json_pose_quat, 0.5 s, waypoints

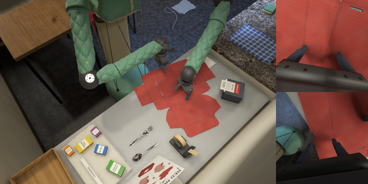R 545 53 27, 20 -3 -98, 96 -17 21, 65. L 778 54 15, 0 0 -100, -99 17 0, 100. Base. Camera 1205 -504 1151, -45 23 -86, 54 84 -5
{"right": {"position": [0.545, 0.053, 0.027], "rotation": [0.078, 0.761, 0.641, 0.069], "gripper": 0.065}, "left": {"position": [0.778, 0.054, 0.015], "rotation": [0.001, 0.646, -0.763, 0.001], "gripper": 0.100}, "base": [0.000, 0.000, 0.000]}

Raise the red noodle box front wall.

{"right": {"position": [0.544, 0.054, 0.028]}, "left": {"position": [0.777, 0.054, 0.010], "rotation": [0.002, 0.646, -0.763, 0.000]}}
